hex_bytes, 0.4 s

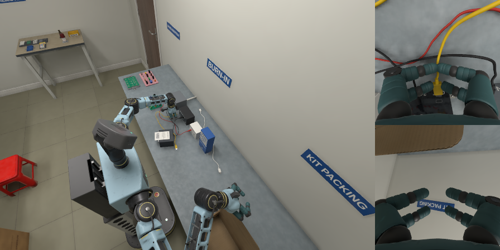R 258 753 191, 81 58 11, -23 14 96, 25, tips 19 -20 109, 19 20 109, -19 20 109, -19 -20 109. L -114 1115 991, 2 100 1, -36 0 93, 0, tips 19 6 109, 19 -7 109, -19 -14 108, -19 14 108. Base. Camera 1146, 2 78 63, 100 -2 0

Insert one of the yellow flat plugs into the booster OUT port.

800800800800800800C688008008008008008008008008008008008007FF7FB809800800800FFF800800800800800800800800800800800800800800800
